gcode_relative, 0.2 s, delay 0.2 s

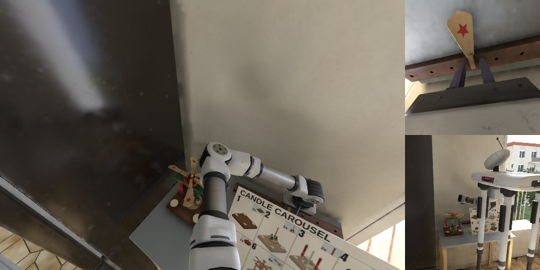R 704 -246 814, 23 -4 -97, 19 98 0, 32. Base. Camera 253 29 1484, 77 27 -58, 33 -94 0

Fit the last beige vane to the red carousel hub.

G91 G1 X0.3 Y-0.1 Z-3.5 A0.0 B0.0 C0.0 S0.0
